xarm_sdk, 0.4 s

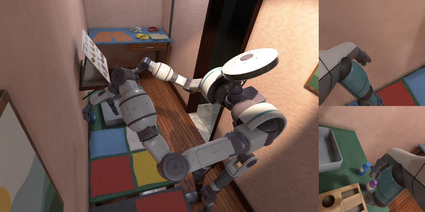R 485 -873 140, 0 1 -100, 71 -70 -1, 46, tips 21 25 153, 30 91 155, 6 91 154. L 784 -102 446, 0 0 -100, -100 0 0, 119, tips 22 14 152, 30 -130 154, 6 -130 154. Base. Camera 758 682 1110, -26 -74 -62, -96 28 7
right.set_servo_cartesian([484.8, -872.6, 139.9, -179.4, -0.3, 45.5])
right.set_gripper_position(328)
right.move_thumb(21.2, 24.6, 153.3)
right.move_index(29.6, 90.7, 154.8)
right.move_middle(5.7, 91.1, 154.1)
left.set_servo_cartesian([783.9, -101.9, 445.7, 179.9, -0.3, -90.1])
left.set_gripper_position(850)
left.move_thumb(21.6, 13.5, 151.9)
left.move_index(29.9, -129.7, 153.6)
left.move_middle(5.8, -130.2, 154.5)
base.move(0.0, 0.0, 0.0)

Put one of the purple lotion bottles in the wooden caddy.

right.set_servo_cartesian([494.8, -923.0, 108.5, -180.1, -0.1, 45.4])
right.move_thumb(21.3, 24.2, 153.1)
right.move_index(29.5, 90.8, 154.8)
left.set_servo_cartesian([783.9, -101.7, 445.8, 179.8, -0.3, -90.1])
